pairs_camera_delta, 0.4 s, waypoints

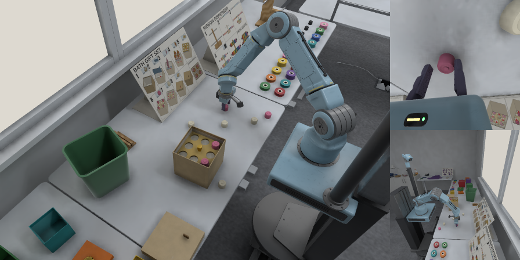R 146 -113 1500, -1 65 76, -53 65 -55, 45. Base. Camera 1093, 1 -65 -76

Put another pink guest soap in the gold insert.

position x=+0 y=+0 z=+0 grip=-45 | base forward=+0 left=+0 turn_left=+0.0
